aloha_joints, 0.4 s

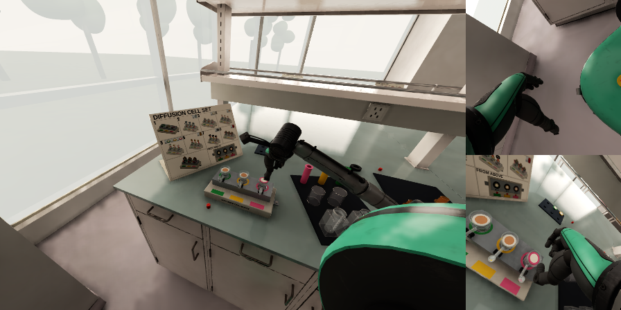R joints 3 64 11 129 37 -100 69, 423 -404 984, 2 2 -100, 69 -72 0, 25, tips 17 19 106, 16 75 108, 6 43 74, -10 40 66, -21 39 59. L joints -25 9 0 59 3 0 -4, 131 312 419, -13 16 -98, -99 7 14, 96, tips 15 12 123, 21 -106 124, 4 -106 125, -13 -107 122, -28 -104 102. Torso joints 269. Base. Head -32 28. Camera 121 -48 1344, 70 -47 -54, -53 -85 5
[-0.428, 0.165, 0.006, 1.036, 0.060, -0.002, -0.071, 1.00, 0.015, 0.012, 0.123, 0.021, -0.106, 0.124, 0.004, -0.106, 0.125, -0.013, -0.107, 0.122, -0.028, -0.104, 0.102, 0.053, 1.116, 0.188, 2.255, 0.644, -1.739, 1.208, 0.26, 0.017, 0.019, 0.106, 0.016, 0.075, 0.108, 0.006, 0.043, 0.074, -0.010, 0.040, 0.066, -0.021, 0.039, 0.059, 0.269, 0.000, 0.000, 0.000, -0.558, 0.490]

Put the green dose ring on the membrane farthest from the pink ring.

[-0.429, 0.165, 0.007, 1.036, 0.059, -0.002, -0.072, 1.00, 0.015, 0.012, 0.123, 0.021, -0.106, 0.124, 0.004, -0.106, 0.125, -0.013, -0.107, 0.122, -0.028, -0.104, 0.102, 0.038, 1.130, 0.363, 2.220, 0.754, -1.752, 1.030, 0.26, 0.016, 0.019, 0.106, 0.016, 0.075, 0.108, 0.006, 0.043, 0.074, -0.010, 0.040, 0.066, -0.021, 0.039, 0.060, 0.269, 0.000, 0.000, -0.001, -0.558, 0.490]
